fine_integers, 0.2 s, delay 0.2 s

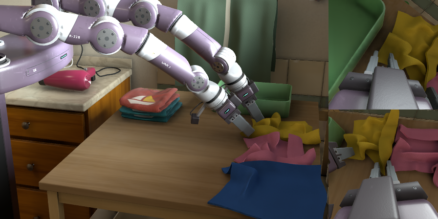R 714 100 843, 64 28 -72, 41 -91 0, 22. L 730 243 831, 49 21 -85, 40 -92 1, 30. Base. Camera 850 -1221 1383, -26 90 -34, 96 28 -1
71416,9990,84330,-27125,-5832,-11025,2199,73045,24334,83052,-28555,-6040,-8294,3021,0,0,0

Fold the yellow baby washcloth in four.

71367,10009,84271,-27134,-5836,-11006,1433,72907,24375,82698,-28583,-6020,-8092,2283,-1,0,3
